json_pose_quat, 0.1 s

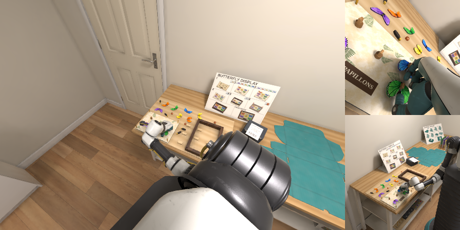R 405 -360 25, -8 -6 -100, 35 -94 3, 18, tips 17 23 106, 17 70 107, 6 44 73, -10 39 63, -22 39 56. Base. Head -46 49. Camera 46 -60 739, 46 -47 -75, -72 -70 0
{"arm": {"position": [0.405, -0.360, 0.025], "rotation": [0.022, 0.983, 0.178, -0.043], "gripper": 0.018, "thumb": [0.017, 0.023, 0.106], "index": [0.017, 0.070, 0.107], "middle": [0.006, 0.044, 0.073], "ring": [-0.010, 0.039, 0.063], "little": [-0.022, 0.039, 0.056]}, "base": [0.000, 0.000, 0.000], "head": [-0.800, 0.849]}

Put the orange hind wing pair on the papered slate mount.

{"arm": {"gripper": 0.019, "thumb": [0.017, 0.023, 0.107], "middle": [0.006, 0.044, 0.074], "ring": [-0.010, 0.040, 0.066], "little": [-0.022, 0.040, 0.058]}}
